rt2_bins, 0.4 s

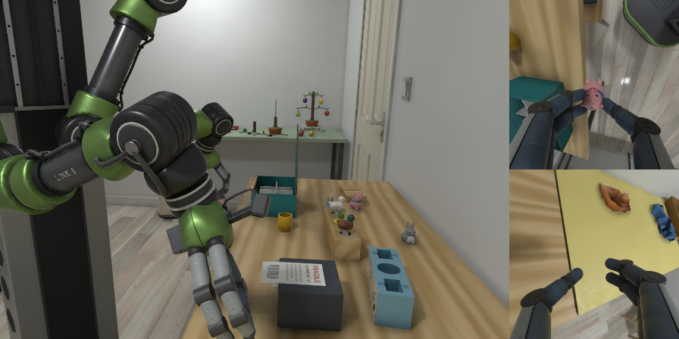R 630 -52 162, 64 -15 -75, 43 -75 51, 32, tips 0 -25 146, 12 24 146, -12 24 147. L 64 410 86, 6 32 -94, -82 -52 -23, 18, tips 0 17 146, 12 -19 147, -12 -17 146. Base. Camera 871 -294 423, -66 71 -24, 73 68 1

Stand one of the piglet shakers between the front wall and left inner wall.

0 128 128 128 128 128 128 191 128 128 128 128 128 128 128 128 128 128 217 167 126 150 50 248 128 128 128 128 128 128 128 128 128 128 128 128
